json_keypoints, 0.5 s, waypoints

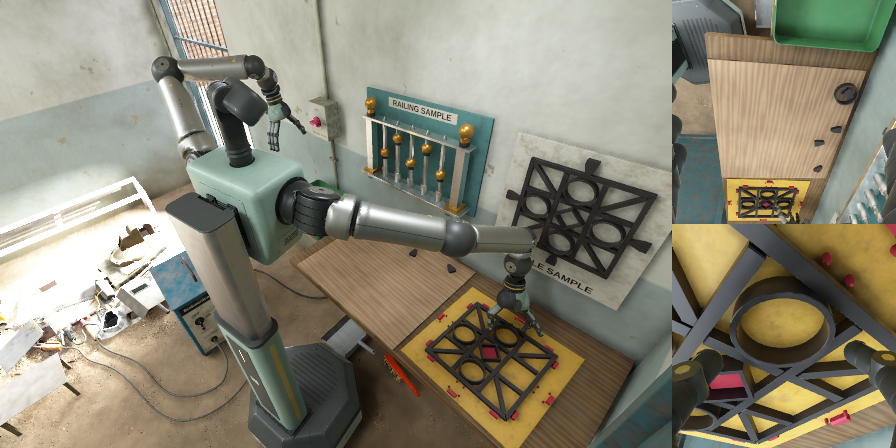R 387 -700 54, -26 -17 -95, 51 -86 1, 79, tips 0 -50 145, 23 83 142, 0 47 147, -23 87 141. L 444 244 488, 5 -17 -98, 98 -17 8, 126, tips 0 76 145, 23 -74 147, 0 -74 147, -23 -74 147. Base. Camera -403 -732 1058, 57 53 -63, 61 -78 -10
{"right": {"points": [418.3, -679.9, 167.8, 361.2, -657.6, 53.4, 412.1, -742.5, 54.3], "thumb": [0.0, -49.8, 145.3], "index": [23.0, 83.2, 142.3], "middle": [0.0, 46.9, 146.8], "ring": [-23.0, 86.8, 141.2]}, "left": {"points": [437.6, 264.8, 606.2, 515.4, 231.4, 494.2, 372.0, 256.4, 482.3], "thumb": [0.0, 75.7, 144.9], "index": [23.0, -74.0, 146.6], "middle": [0.0, -74.0, 146.6], "ring": [-23.0, -74.0, 146.6]}, "base": [0.0, 0.0, 0.000]}

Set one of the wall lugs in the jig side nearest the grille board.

{"right": {"points": [417.8, -680.4, 172.3, 359.1, -655.7, 58.1, 412.6, -745.2, 58.8], "thumb": [0.0, -51.5, 144.8], "index": [23.0, 101.9, 129.8], "middle": [0.0, 50.4, 146.7], "ring": [-23.0, 102.0, 129.8]}, "left": {"points": [437.8, 265.2, 606.0, 515.6, 231.8, 494.0, 372.2, 256.8, 482.1]}, "base": [0.0, 0.1, 0.000]}
